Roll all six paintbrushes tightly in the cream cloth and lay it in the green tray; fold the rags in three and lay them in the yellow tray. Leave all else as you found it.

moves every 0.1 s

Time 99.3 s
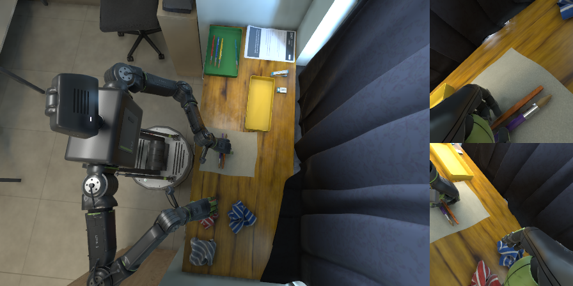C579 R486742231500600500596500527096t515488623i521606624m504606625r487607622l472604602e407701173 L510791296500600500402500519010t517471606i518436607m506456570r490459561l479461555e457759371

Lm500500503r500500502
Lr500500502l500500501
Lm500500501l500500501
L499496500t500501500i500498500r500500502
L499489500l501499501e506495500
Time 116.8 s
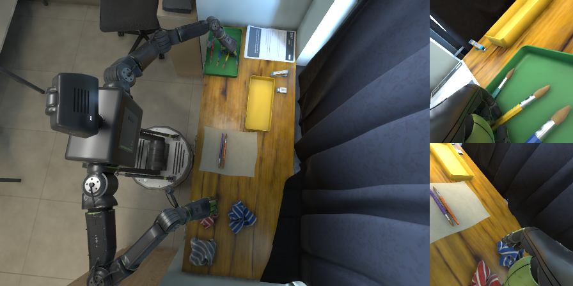C579 R486742232500600500596500527096t515488623i521606624m504606625r487607622l472604602e407701173 L520794445501600500408501539003t517466606i518438607m506457574r490460567l479461560e432736426

Li500504501
Lt500503500i500504500
L499501500t500502500i500501500
Lt500499499i500501499m500500499r500500498l500500499
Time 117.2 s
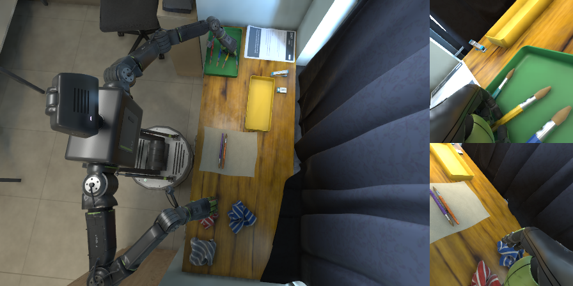C579 R486742232500600500596500527096t515488623i521606624m504606625r487607622l472604602e407701173 L520794445501600500408501539003t517467606i518442607m506457574r490460567l479461560e432736426

L499500500t501496499i501503499m500500497r500500497l501500497
hold
Lm500500497r500500497l501500497
Lt500497499i500503499m500500497r500500497l500500497
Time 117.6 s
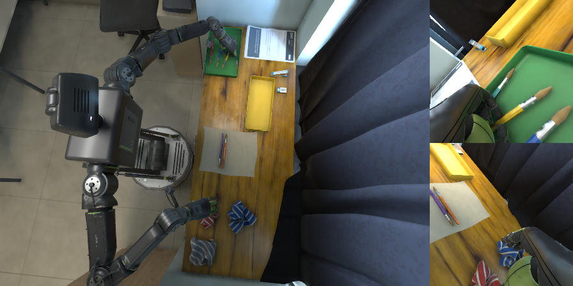C579 R486742232500600500596500527096t515488623i521606624m504606625r487607622l472604602e407701173 L520794445501600500408501539001t518466606i519443607m506456571r490460563l479461557e432736426

Lm500500497r500500497
Lm500500497r500500497l500500498
Lm500500497l500499498
hold
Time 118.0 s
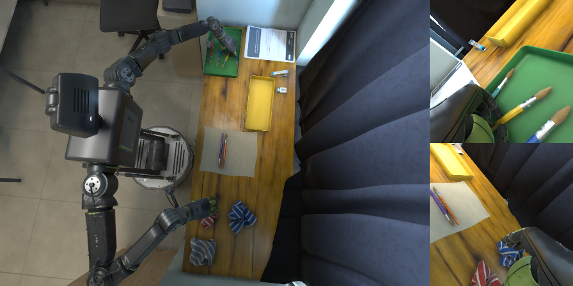C579 R486742232500600500596500527096t515488623i521606624m504606625r487607622l472604602e407701173 L520794445501600500408501539001t517465606i519443607m506456567r490460559l479460554e432736426

Lm500499497r500499498
hold
Ll500499499
Lr499499499
hold
L499499500
L499497500
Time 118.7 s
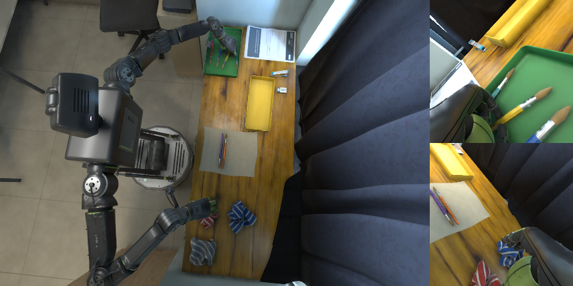C579 R486742232500600500596500527096t515488623i521606624m504606625r487607622l472604602e407701173 L520794445501600500408500539001t517465606i519443607m506455564r490459557l478459552e432736426

L500493500
L500488500
L499486499
L499487499
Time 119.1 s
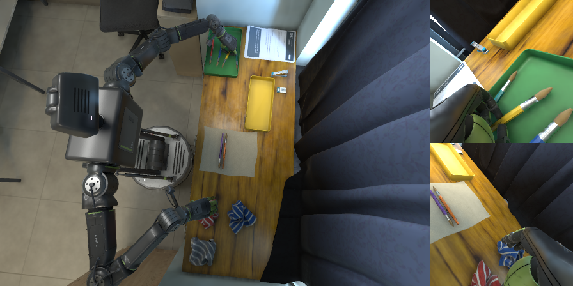C579 R486742232500600500596500527096t515488623i521606624m504606625r487607622l472604602e407701173 L520790445501600500408500539001t517465606i519443607m506455564r490459557l478459552e431735427

L499487500
L499487500
L500487499
L500487499
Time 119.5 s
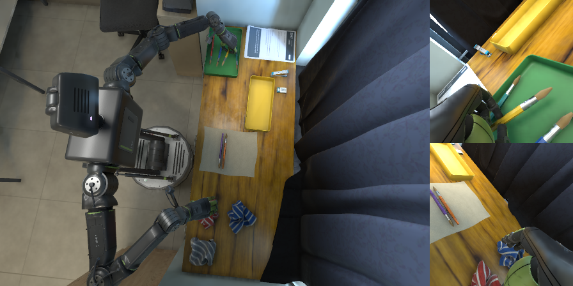C579 R486742232500600500596500527096t515488623i521606624m504606625r487607622l472604602e407701173 L520785445501600500408500539001t517465606i519443607m506455564r490459557l478459552e431733428

L499488500
L499490500
L499493499
hold
